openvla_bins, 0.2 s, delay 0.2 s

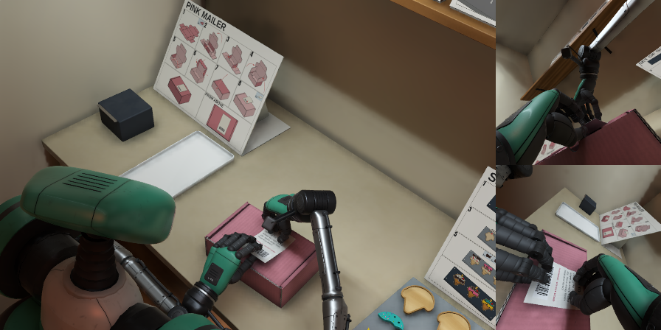R 67 158 1543, -2 72 69, -52 -60 61, 19, tips 16 31 123, 21 65 125, 4 65 124, -12 68 122, -28 70 110. L 14 193 1486, 62 -26 74, -18 87 46, 15, tips 15 -31 125, 21 -61 126, 4 -61 125, -12 -61 122, -28 -63 109. Base. Camera 1250, 0 -73 -68

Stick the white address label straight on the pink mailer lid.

128 128 128 128 128 128 54 128 129 128 128 128 128 128 128 128 128 128 128 128 128 128 122 132 123 128 128 128 44 128 128 128 128 128 128 128 128 128 128 128 128 128 128 128 128 128 128
